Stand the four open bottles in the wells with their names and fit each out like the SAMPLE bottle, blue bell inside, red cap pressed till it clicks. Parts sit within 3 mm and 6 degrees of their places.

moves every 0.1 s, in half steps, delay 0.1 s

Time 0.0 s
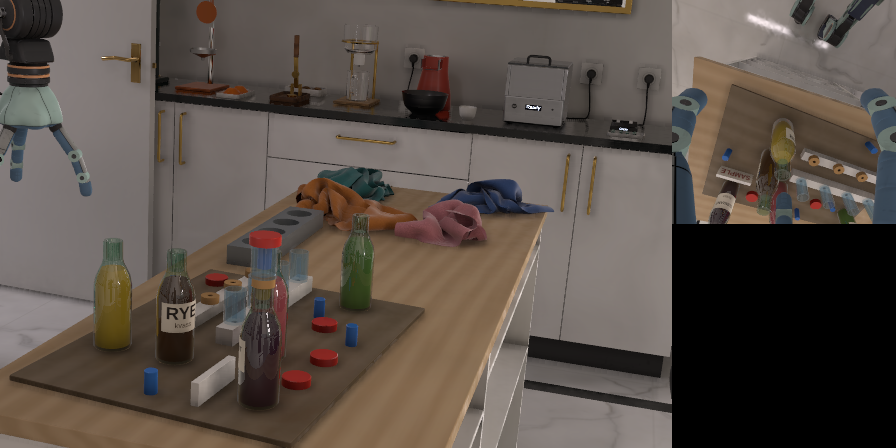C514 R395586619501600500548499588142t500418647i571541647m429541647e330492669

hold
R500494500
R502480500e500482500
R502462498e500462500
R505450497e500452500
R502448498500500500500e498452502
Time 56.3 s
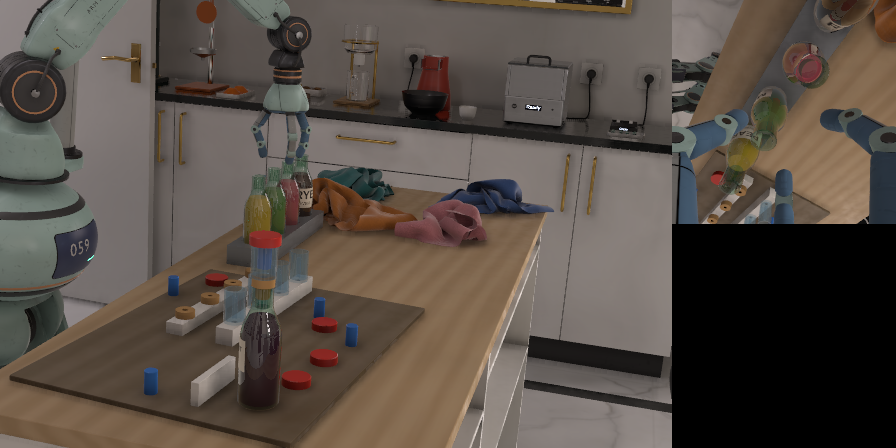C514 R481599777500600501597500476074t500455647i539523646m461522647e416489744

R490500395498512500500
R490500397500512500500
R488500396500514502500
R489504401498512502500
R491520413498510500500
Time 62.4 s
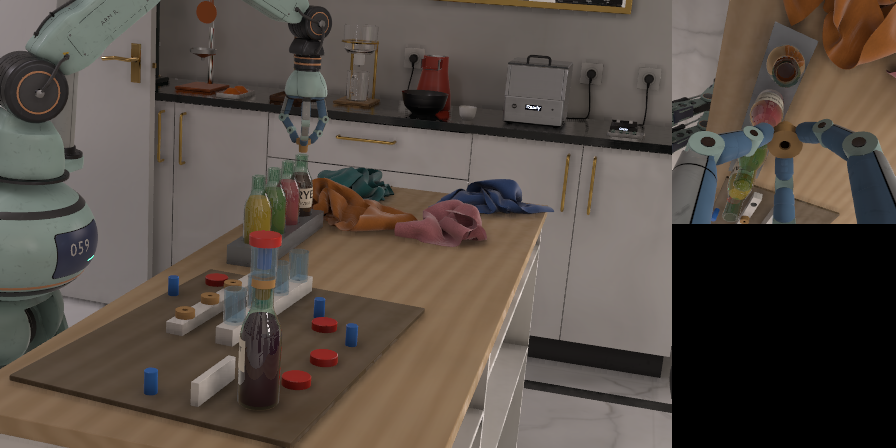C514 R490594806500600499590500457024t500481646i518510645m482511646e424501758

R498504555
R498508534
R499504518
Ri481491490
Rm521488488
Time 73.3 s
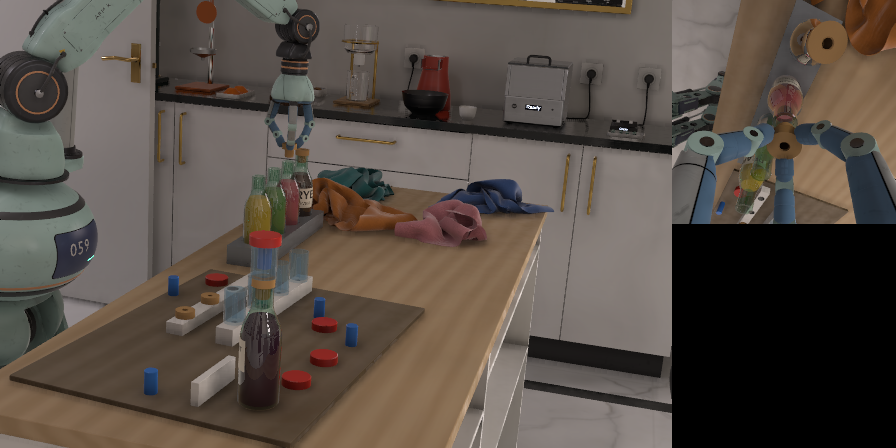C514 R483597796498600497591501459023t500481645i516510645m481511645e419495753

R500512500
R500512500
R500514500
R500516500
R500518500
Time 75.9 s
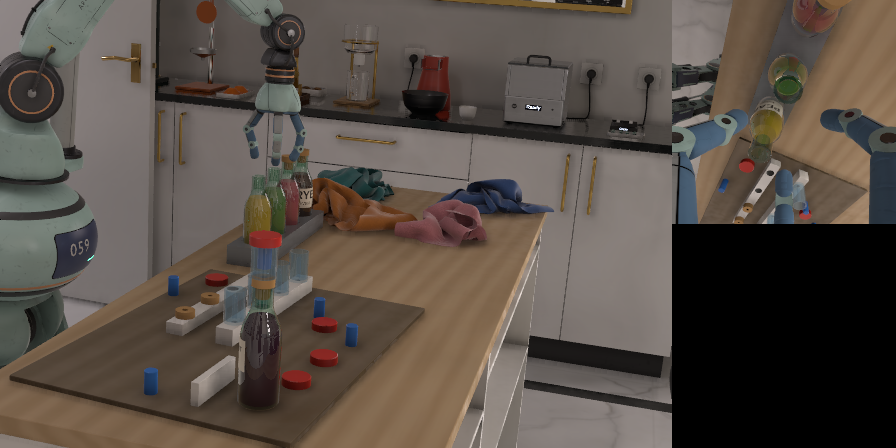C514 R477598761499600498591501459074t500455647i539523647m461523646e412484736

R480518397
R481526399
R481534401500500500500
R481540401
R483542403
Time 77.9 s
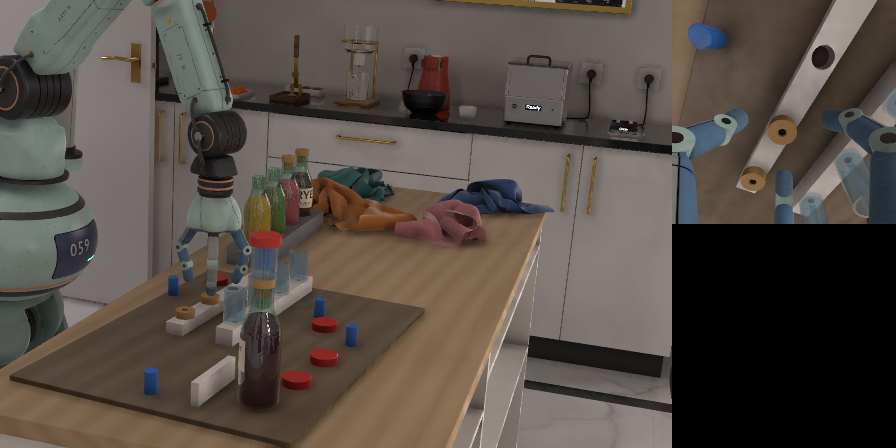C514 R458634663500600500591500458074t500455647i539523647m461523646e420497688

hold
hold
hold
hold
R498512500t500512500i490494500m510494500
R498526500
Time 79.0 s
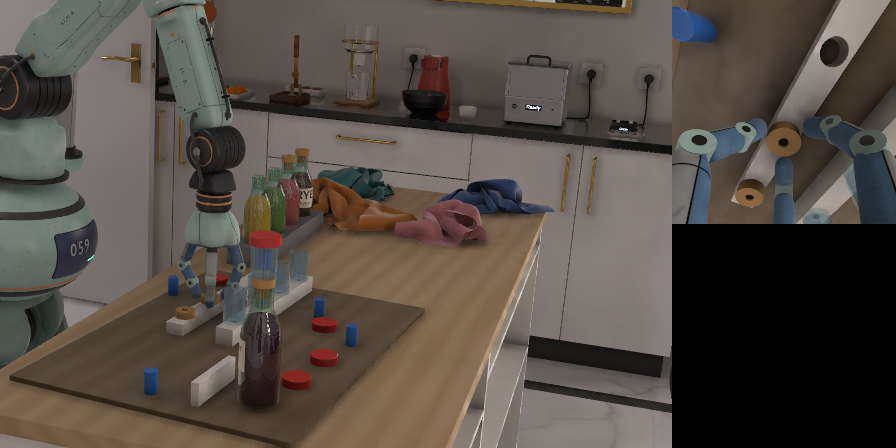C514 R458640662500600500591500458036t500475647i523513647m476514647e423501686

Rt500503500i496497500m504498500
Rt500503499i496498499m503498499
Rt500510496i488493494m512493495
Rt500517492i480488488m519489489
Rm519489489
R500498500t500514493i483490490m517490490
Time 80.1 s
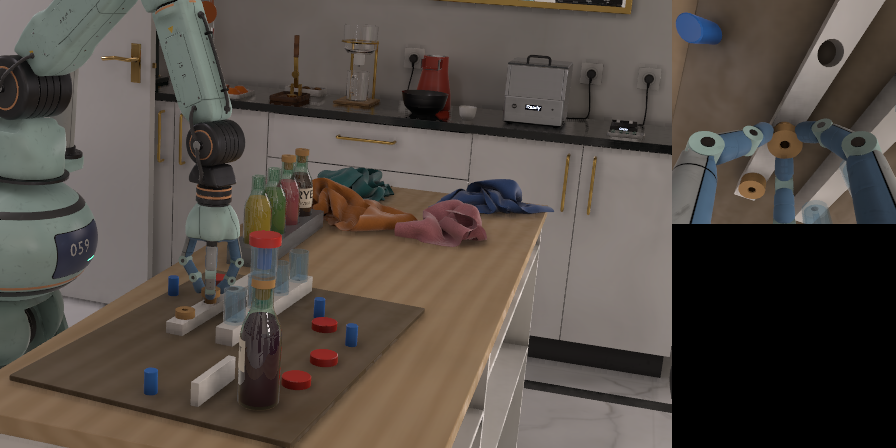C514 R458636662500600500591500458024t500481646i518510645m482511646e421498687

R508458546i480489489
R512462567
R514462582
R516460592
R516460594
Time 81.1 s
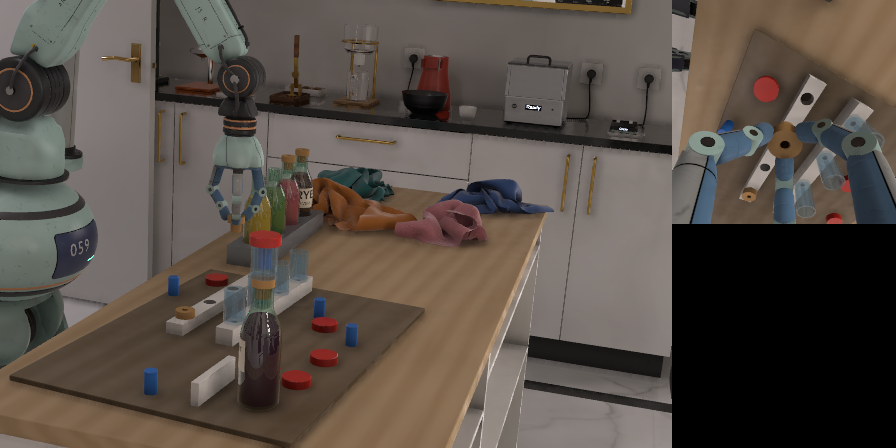C514 R465613703500600499591500458024t500481646i518510645m482511646e410483713

R518460593
R518460595
R518460595
R516460594
R518462595
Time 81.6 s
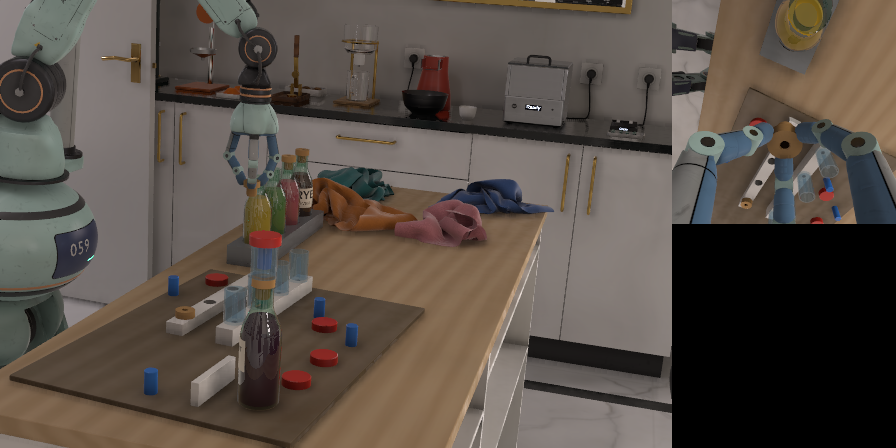C514 R469602729500600499591500459024t500481646i517510645m482510646e405480723

R517470599
R519480601
R518488603
R517494597500500498500i480491489m520488488
R515498586
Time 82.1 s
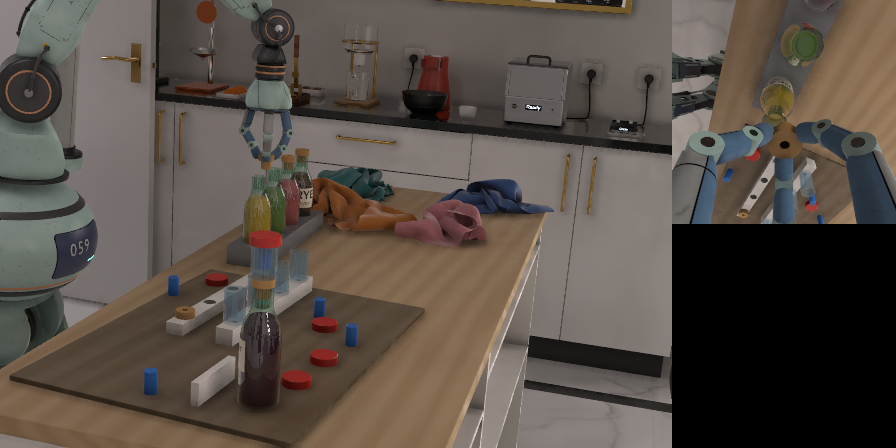C514 R474595756499600500591500459024t500481646i517510645m482510646e407481733

R514500572
R509504552
R506508534
R503506515
R501502504
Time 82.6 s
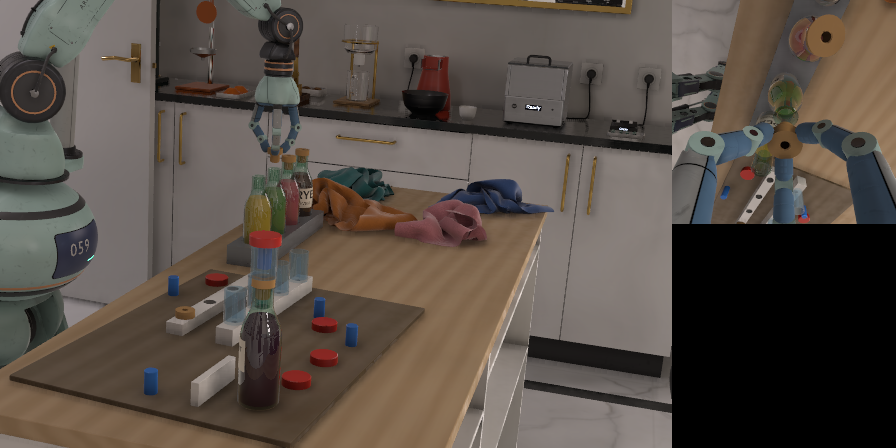C514 R477595774500600499591500459024t500481646i517510645m482510646e411485740

hold
hold
R500504502
R498508502
R498510502
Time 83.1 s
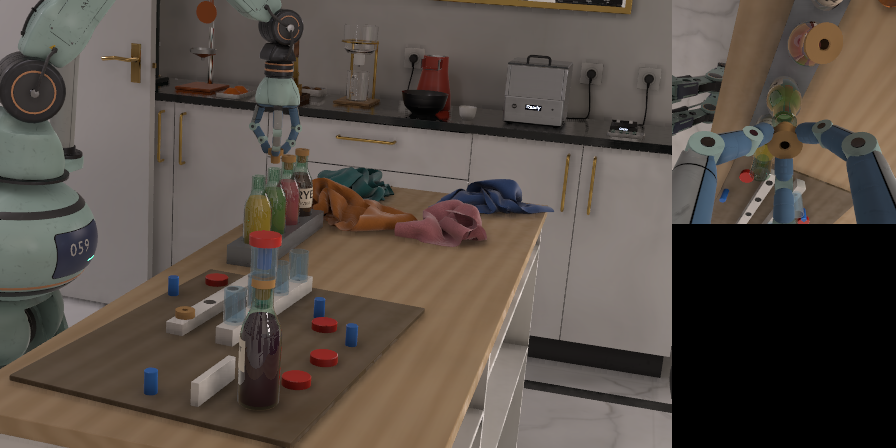C514 R477596774500600500591500459024t500481646i517510645m482510646e412485741

R500508500
R500510500
R500512500
R500514500i480490489m521487487
R500516500
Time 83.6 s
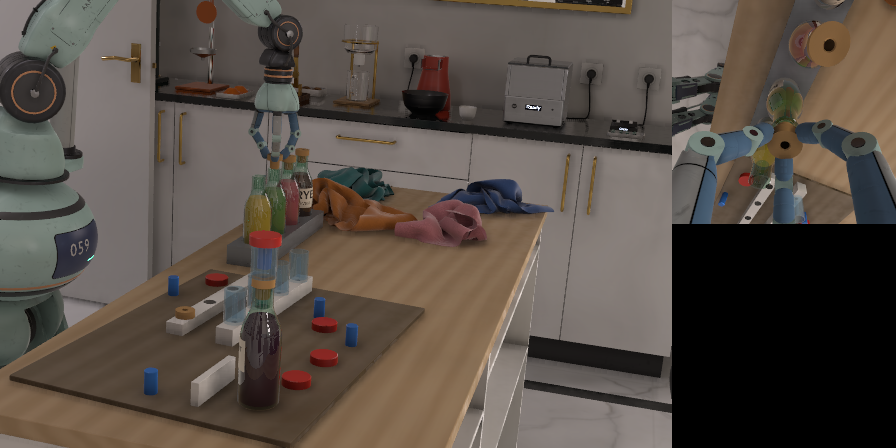C514 R476599775500600500591500459024t500481646i517510645m482510646e413486741

R500516500
R500516500
R500514500
R500510500
hold
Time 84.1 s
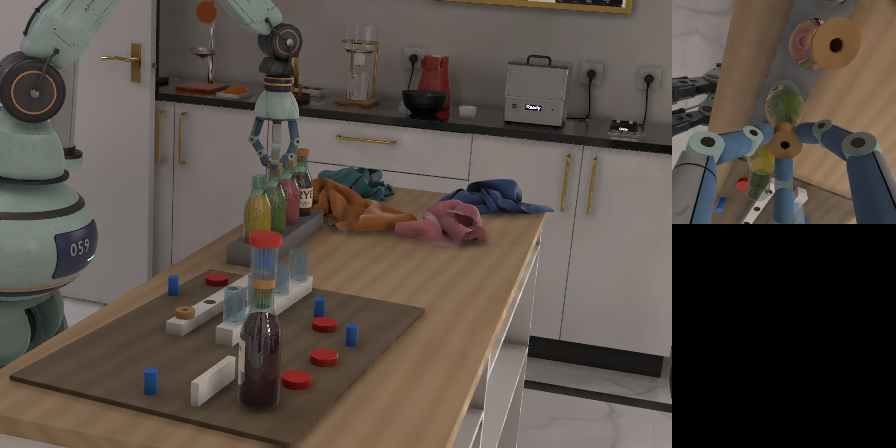C514 R476603775500600500591500459024t500481646i517510645m482510646e415488742

hold
Rt500508496i490495495m511493494
R500500500500498500500t500499500i499500500m501500500
Rt500498500i502501500m498501500
R500500500500500500500t500496500i503502500m497502500
R500494498500502500500t500489500i509505500m491505500
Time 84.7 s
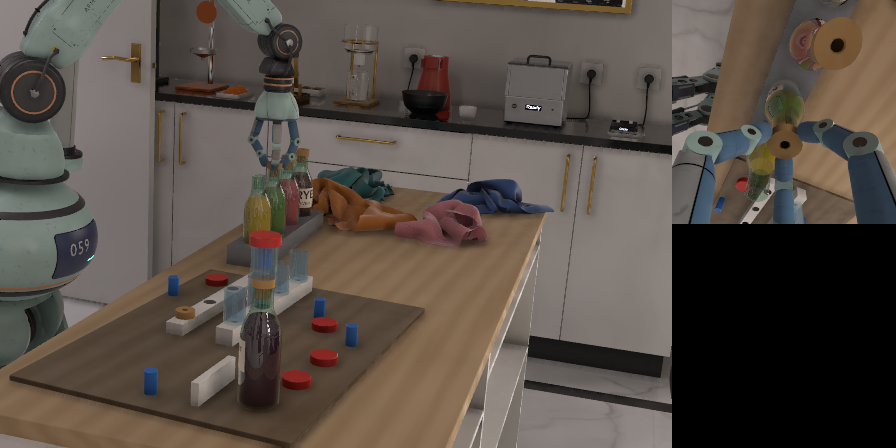C514 R476603775500600500591500459028t500479646i519512646m480511646e415488742

R499484494t500475500i522512500m478513500
R495474481t500479501i519510501m483510501
R492470466t500487500i513507500
R490476443
R485490424
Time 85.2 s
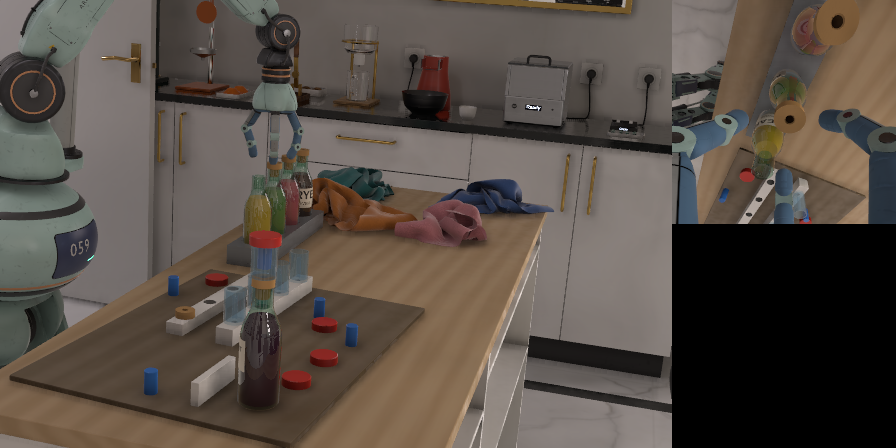C514 R475597769500600500591500459073t500455646i538522646m462522647e411485739

R482502407
R479512401
R479520399
R479524399
R481528403
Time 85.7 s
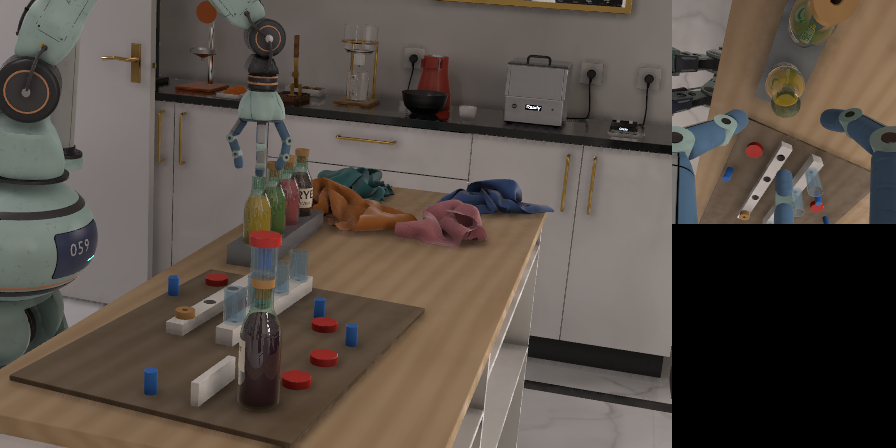C514 R470600743501600500591500459074t500455646i539523646m461522647e406480729

R481532403
R481534403
R481534403
R481534403500500502500
R481534403
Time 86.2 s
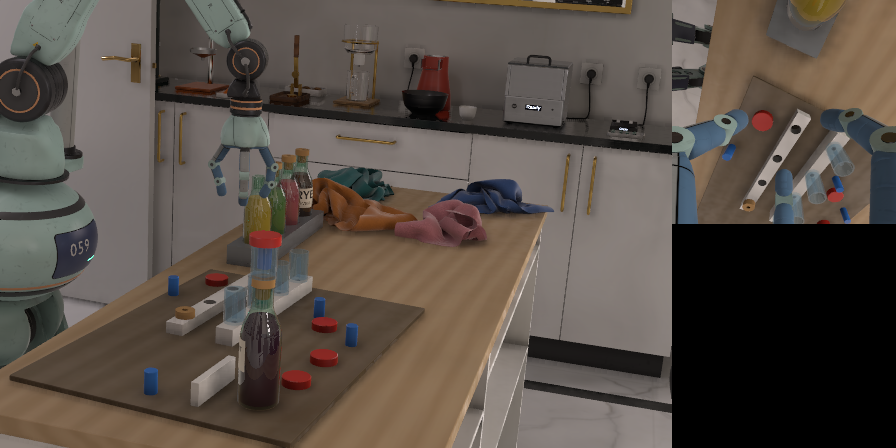C514 R465609716500600500591500459074t500455646i539523646m461522647e407480719

R481534401
R481534403
R481534403
R481534401
R483534401
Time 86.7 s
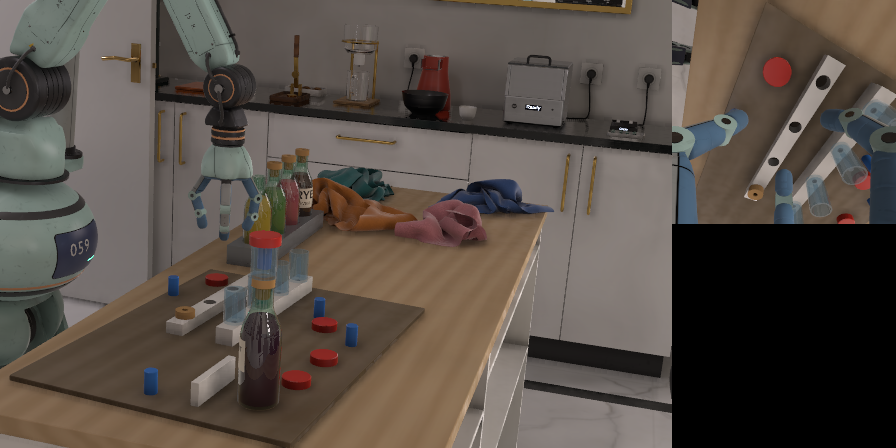C514 R459618689500600501591500458074t500455646i539523646m461522647e411484707

R481534403
R481534403
R483532403
R482532405
R482532407
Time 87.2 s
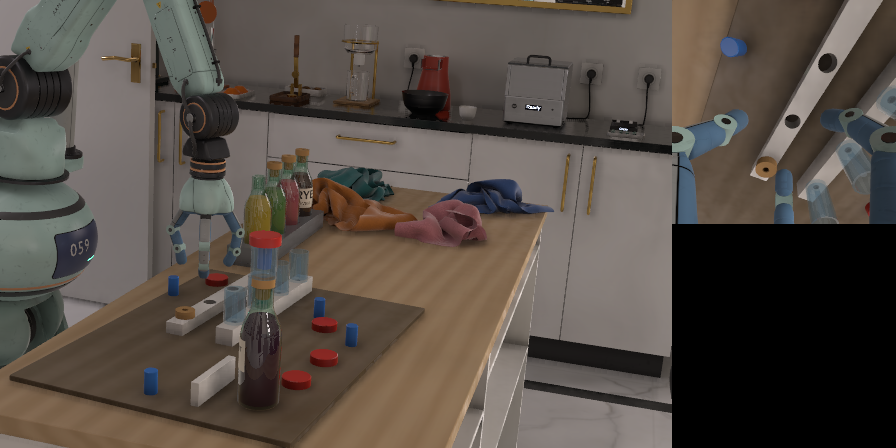C514 R454627662500600501591500458074t500455646i539523646m461522647e414491691

R484530418
R488524431
R490516452
R493510468
R497506483
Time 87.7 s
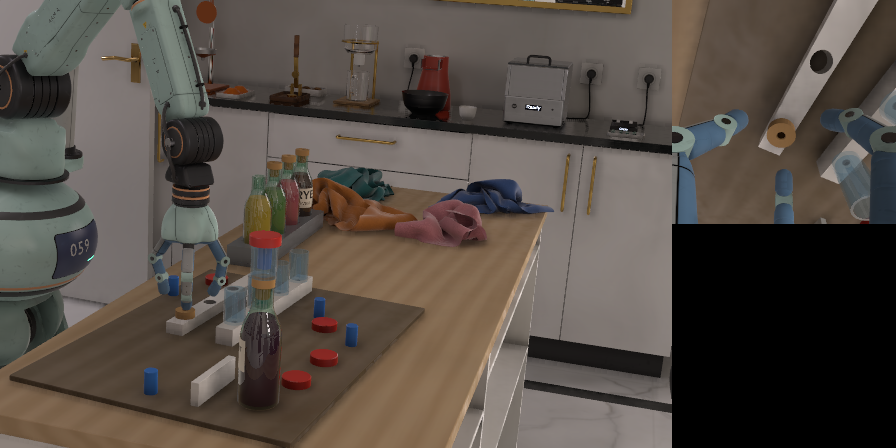C514 R450634644500600500591500458074t500455646i539523646m461522647e415499678

hold
hold
hold
hold
R500512500t500506500i495497500m505497500
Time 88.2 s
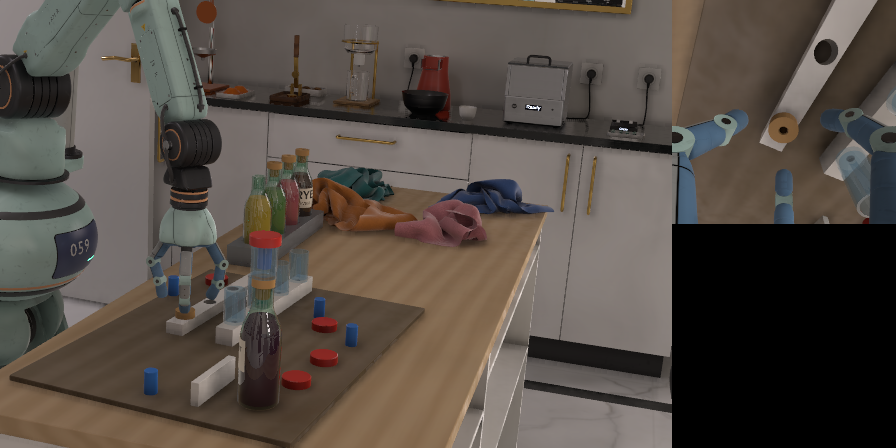C514 R450634642500600500591500458074t500455646i539523646m461522647e415500677

R498524500t500512500i490494500m511494500
R500524500t500512500i490494500
R500520500t500512500i490494500m511494500
R500514500t500511500i490494500m511494500
Rt500511500i490494500m511494500
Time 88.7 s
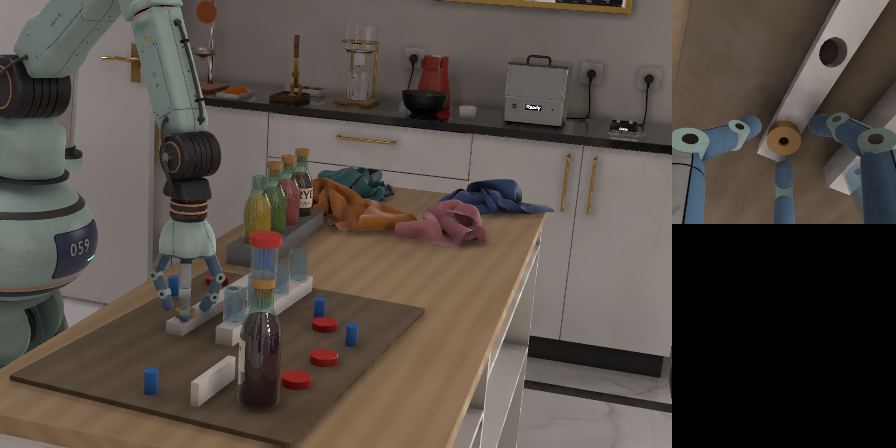C514 R450640642500600500591500458047t500470646i528516646m473516647e417503675

Rt500504500i490495500m505497500
Rt500504500i496498500m505497499
Rt500501500m501499499
Rt500509497i491494495m512493495
Rt500519491i477487486m525486485
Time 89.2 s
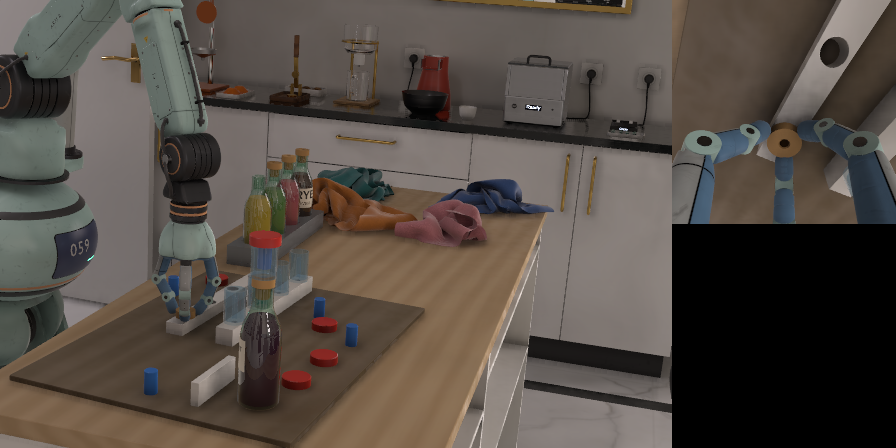C514 R450640642500600500591500458029t500478647i520511647m481511646e417503675

Rt500524487i472484481m529483480
Rt500519490i477488486m524486485
R500492500t500516492i480491489m521487487
R500480502t500515493m520487488
R501464506m521486487
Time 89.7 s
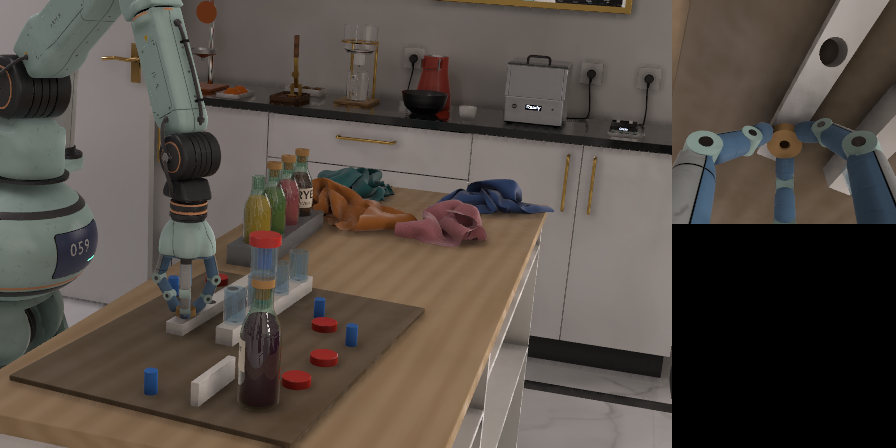C514 R450639642500600500591500458024t500480645i518509645m483511646e417503675

R502452513
R507452532
R511462555
R515466578
R518466595
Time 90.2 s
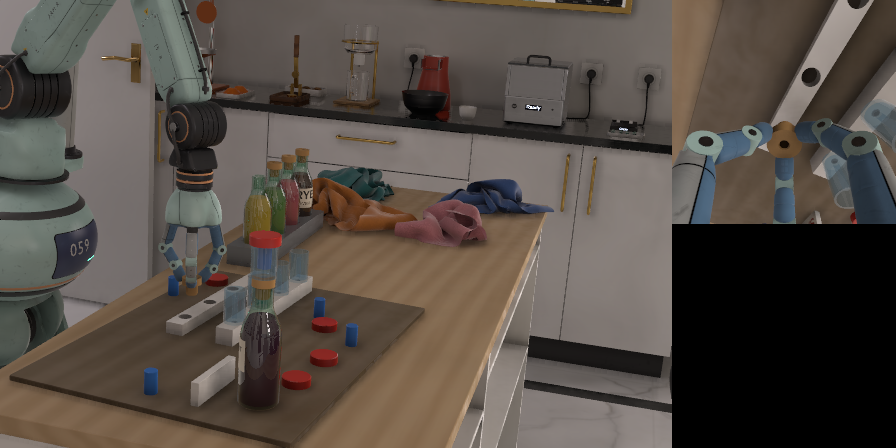C514 R452627651500600499591500458024t500480645i518509645m483510646e413495683

R519464601t500517492i479491489
R518464603t500519490i476489486m525484484
R518464605t500521489i473488484m527483481
R518466605t500522488i472487483m528482480
R520464605
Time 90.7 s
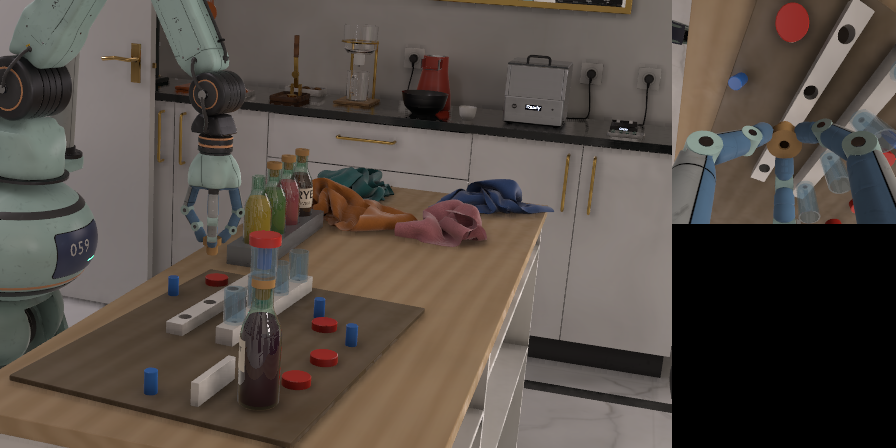C514 R457618679500600499591500458024t500480645i517509645m483510646e410485700

R520464603i473488483
R521466601
R520466603
R518464603
R519464601
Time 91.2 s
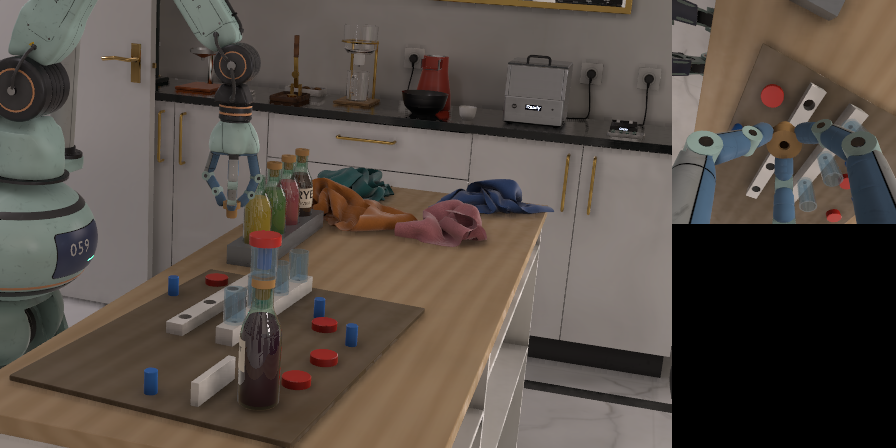C514 R462608708500600499591500458023t500480645i517510645m482510646e405480714

R520464603
R522464604
R522464605
R521468601
R518474591
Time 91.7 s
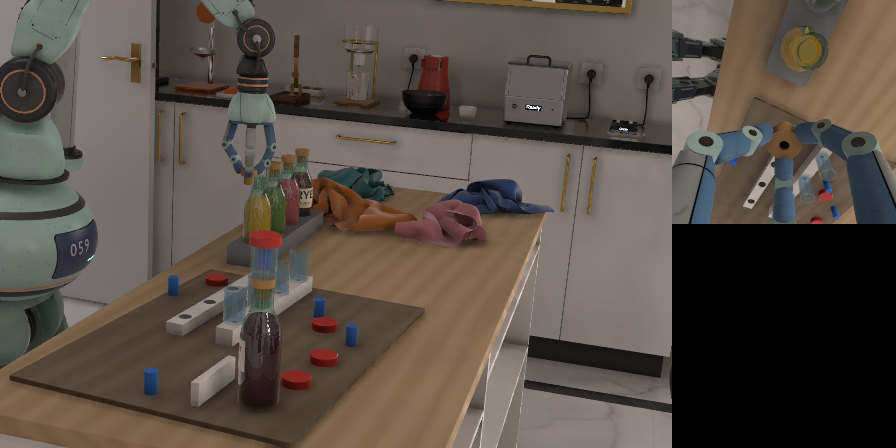C514 R467598736500600499591500459023t500480645i517510645m482510646e402478724

R516482580
R512494559
R509502538t500519490i476490486m526484483
R505502519t500518491i478491488m525485484
Rt500515493i482493491m521487488
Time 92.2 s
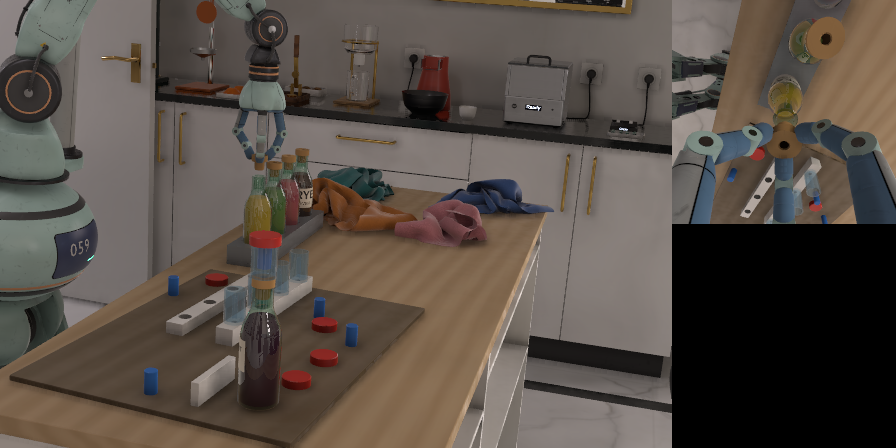C514 R470595752499600500591500459024t500480645i517510645m482510646e404480731

hold
hold
R502504500500500502500
R502510502497500504500
R500512502
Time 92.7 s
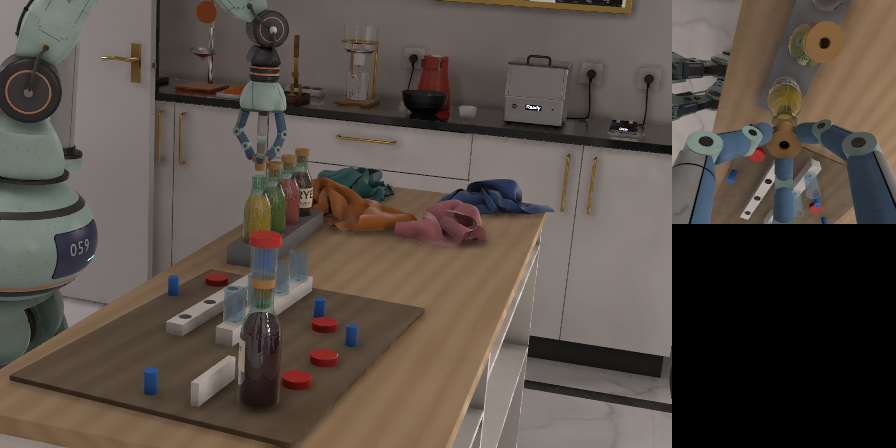C514 R470596753499600500591501459024t500480645i517510645m482510646e405480731

R500510500
R500510500
R500512500
R500514500t500514493i482493491
R500516500
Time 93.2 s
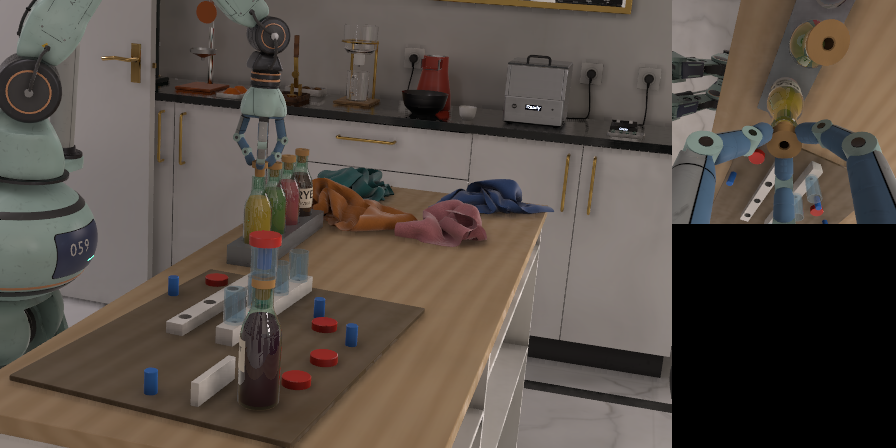C514 R470599753498600499591501459024t500480645i517510645m482510646e407481732

R500516500
R500516500
R500514500
R500508500
R500504500
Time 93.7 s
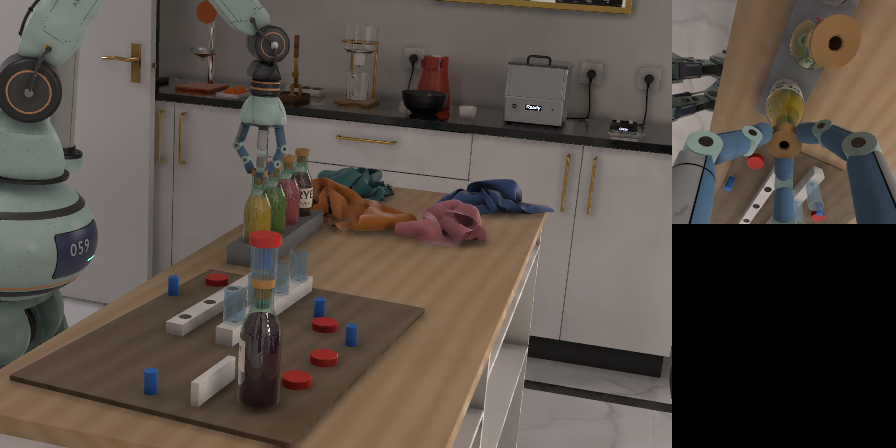C514 R470603753498600499591502459024t500480645i517510645m482510646e410483732

Rt500515493i481493491m523486486
hold
Rt500518491i478491488m525485483
Rt500514493i482492491m521488488
Rt500505498i494497498m507495497
R500502500500498500500t500499500i501501500m499500500
Rt500497500i503502500m497501500
R500500500500500500500t500495500i504503500m496502500
R500494498500502500500t500482501i515509501m485509500
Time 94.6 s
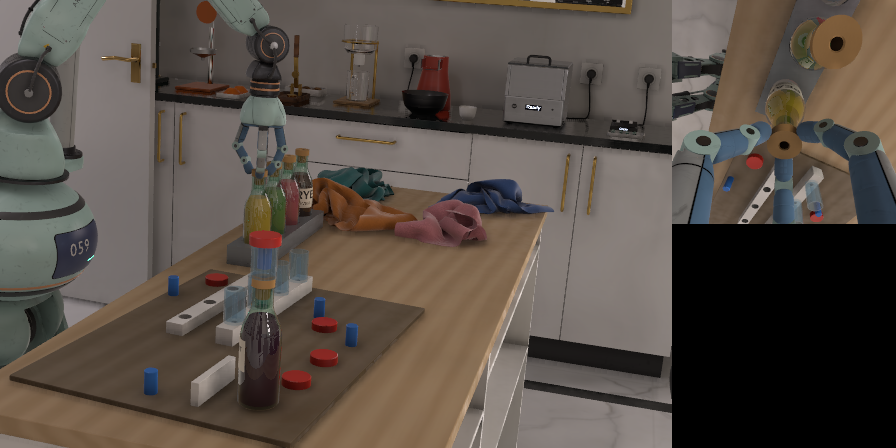C514 R470603753498600499591501459029t500478646i519511645m480511646e410483732

R499486496t500484501i514508501
R494474489m490506500
R490466478t500497500
R481474460502500502500i501500500
R473488444501500504500
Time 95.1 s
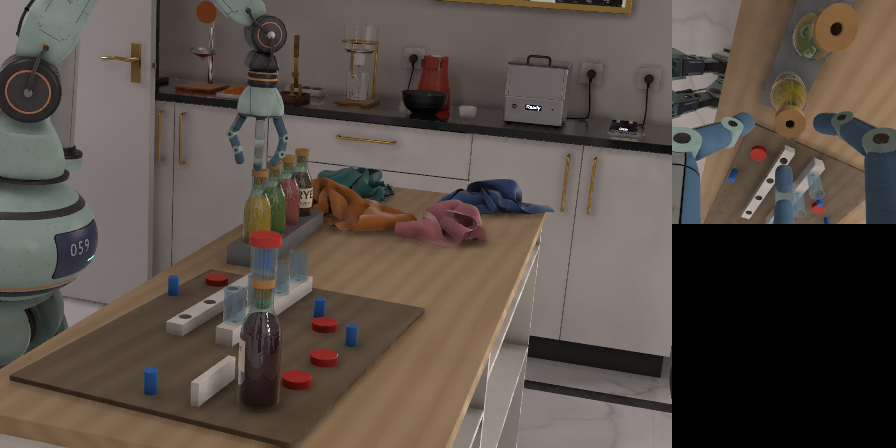C514 R469597749498600499591501459061t500462647i533520646m467519646e406480730

R470504430501500504500
R465520421501500504500
R463536420501500504500
R463548420501500504500
R465554423
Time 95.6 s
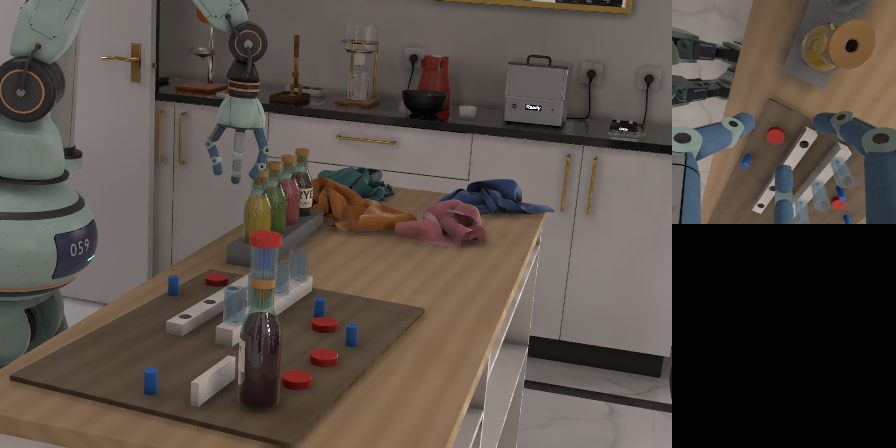C514 R460602729495600502591506459060t500462647i533519646m467519646e401478723

R465554423502500502500
R463554422501500504500
R463554420501500504500
R465554421
R465554421500500502500
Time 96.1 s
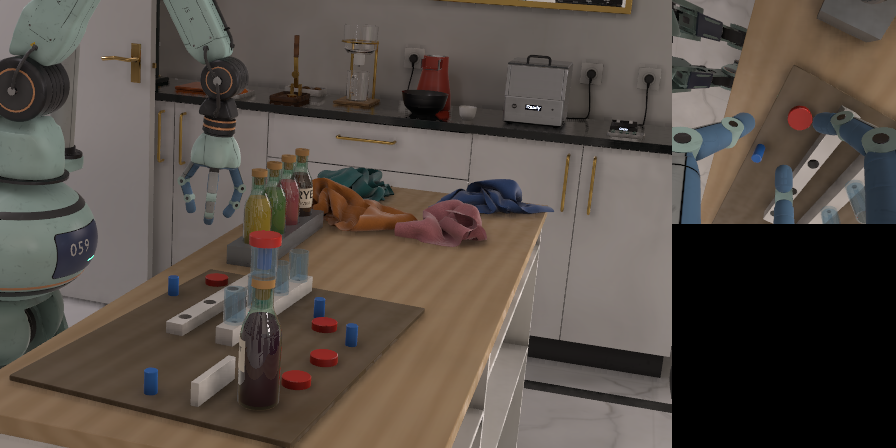C514 R450617708492600504591509459060t500462647i533519646m467519646e407481714

R465552425501500504500
R467552425501500504500
R471546434
R477538445500500502500
R482526462
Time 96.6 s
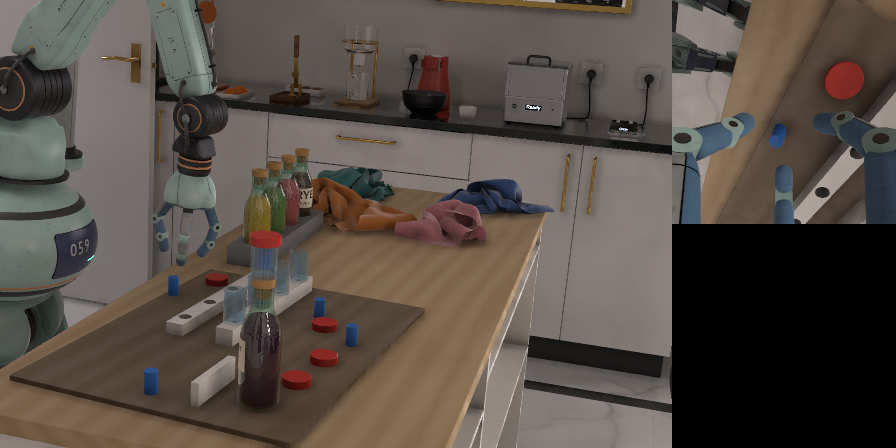C514 R441631688489599506590512459060t500462647i533519646m467519646e415488701

R488516476
R494508489
hold
hold
R500500500
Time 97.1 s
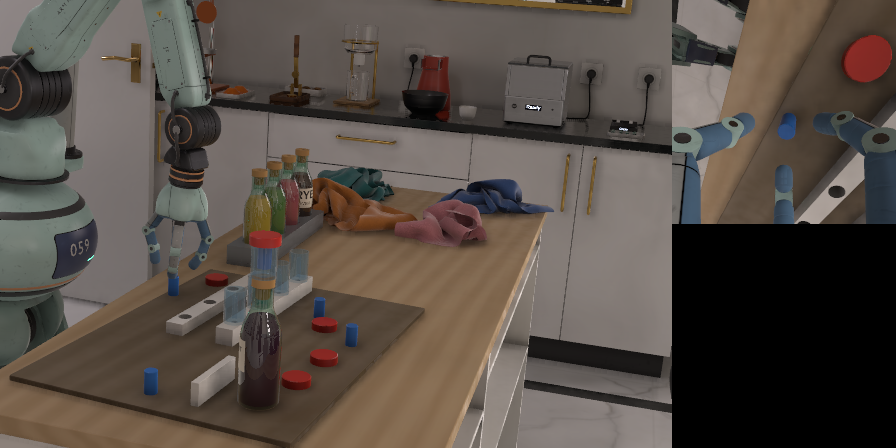C514 R439634683489599506590513459060t500462647i533519646m467519646e416491696

hold
R500506500t500512500i490494500m510494500
R500518498
R500526498t500512500i490494500m510494500
R500524500t500512500i489494500m510494500
R500516500t500512500i490494500m510494500
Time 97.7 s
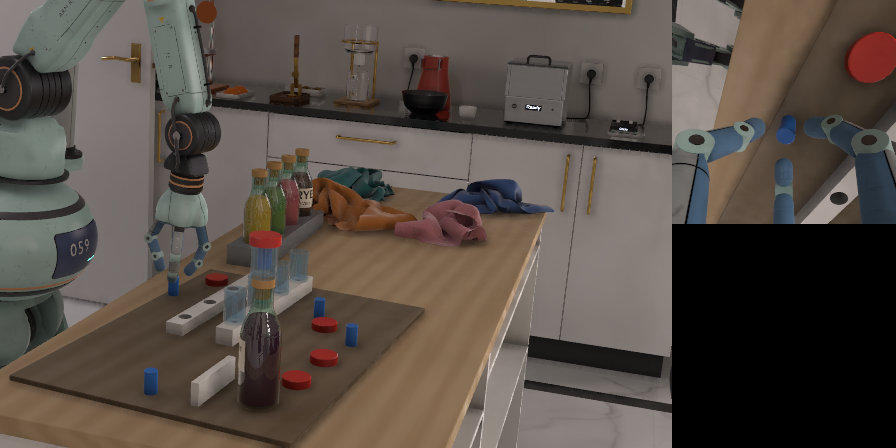C514 R439637683489599505590513459039t500473647i524514647m475514646e419493695

R500508500t500505500i490495500m510495500
R500504500t500505500i495497500m505498500
Rt500501500i499499500m501500500
Rt500509496i491495495m508495495
Rt500516492i481489488m518489489
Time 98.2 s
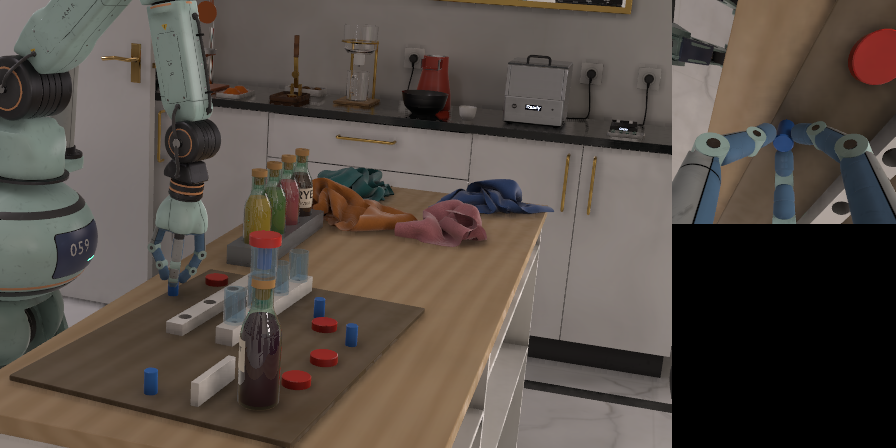C514 R439640683489599505590513459017t500483647i514508647m485509647e421495694

Rt500520489i476486483m523486484
Rm522487485
Ri479486485
R500496498t500518490m521488486
R502488498
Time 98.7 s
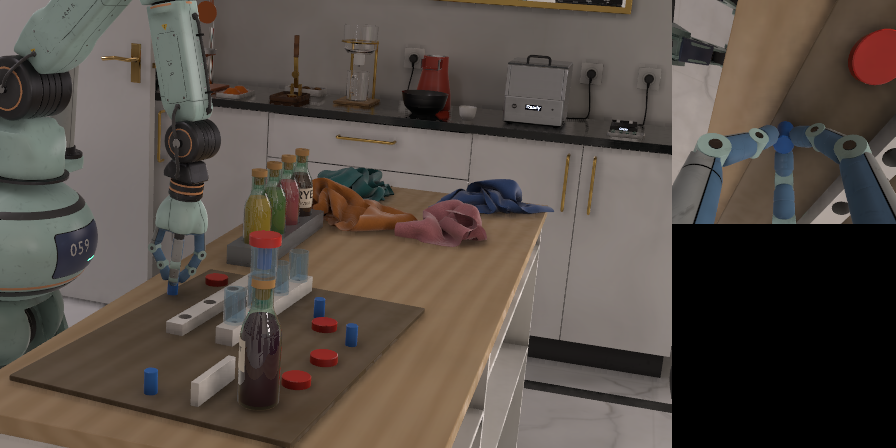C514 R439640683489599505590513459012t500486646i511508645m487507645e421495694

R506476491i480487486m521489487
R514466478
R526462458
R540462438498500498500
R548464423
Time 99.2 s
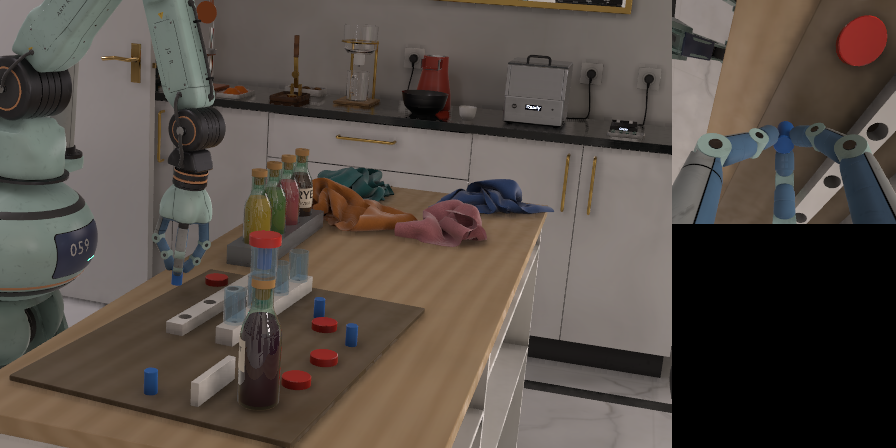C514 R442633678489599505590512459012t500486646i512508645m488508645e416492694

R551464418498500498500
R554462414
R554460412498500498500
R552462412496500497500
R552464414496500497500
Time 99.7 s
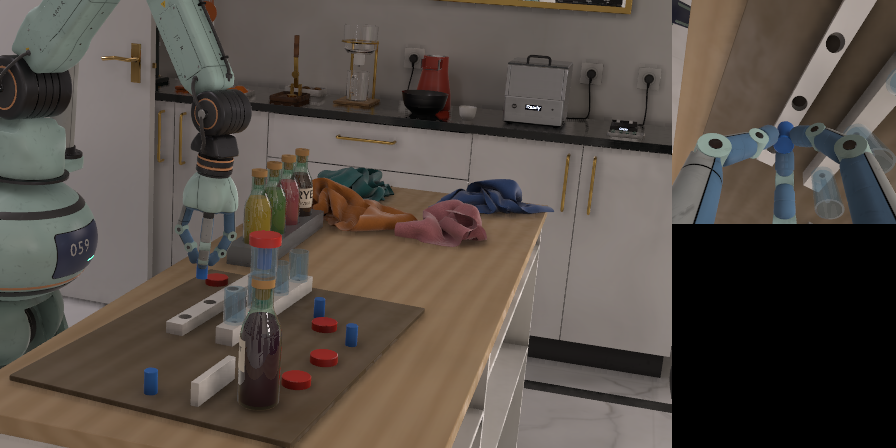C514 R456622656491599505591510459012t500486646i512508645m488508645e416494687

R549472421498500498500
R545484431499500496500
R537494444t500517490i481486486m519489487
R525502460
R514506478
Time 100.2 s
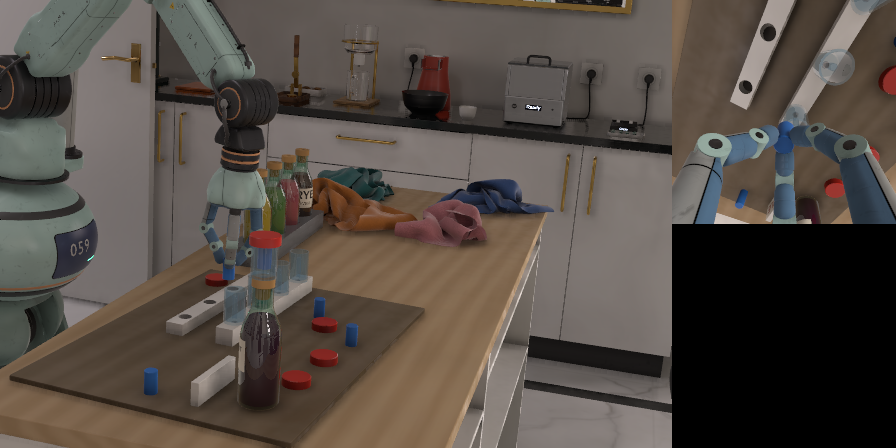C514 R469616636494600504591507459012t500486646i512508645m488508645e419502679

R506504491t500518490i480486485m520488487
R500500498498500500500t500519489i479485484m521487486
hold
hold
hold
